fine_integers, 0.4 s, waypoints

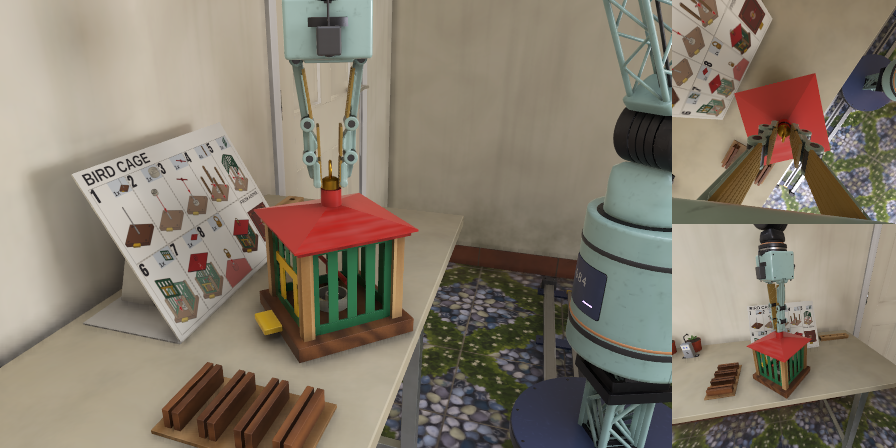R 732 261 259, 0 0 -100, -100 1 0, 25. Base. Camera 767 1031 475, -5 -93 -37, -100 6 -1
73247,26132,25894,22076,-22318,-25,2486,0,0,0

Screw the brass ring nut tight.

73246,26131,25891,13977,-28115,-35,0,-7,5,0
